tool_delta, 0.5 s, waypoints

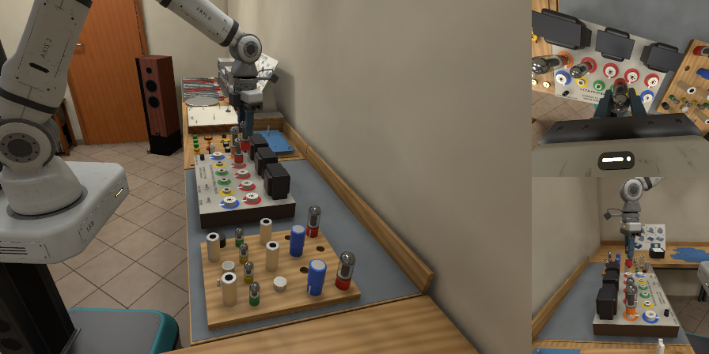R -51 301 836, 0 100 -1, 55 -1 -83, 29. Base. Camera 532, 1 48 88, 100 -3 0

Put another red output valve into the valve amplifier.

R506468552501500500472 B500500500
